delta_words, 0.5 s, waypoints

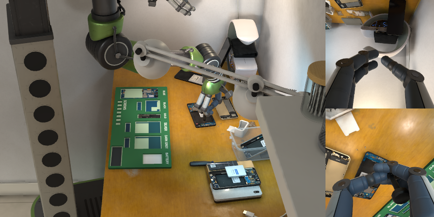R 158 1007 1368, -13 99 -9, -71 -16 -69, 0, tips 0 4 125, 12 -1 128, -12 4 128. L 99 752 1655, 77 64 -8, 8 4 100, 4, tips 0 11 146, 12 -10 147, -12 -10 147. Base. Camera 1054, 0 58 81, 100 0 0

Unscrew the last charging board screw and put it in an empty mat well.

R up 2 tipaway 0t500514487i500486490m500489493 L right 0 open 1t500501500i500500500m500500500 B500500500
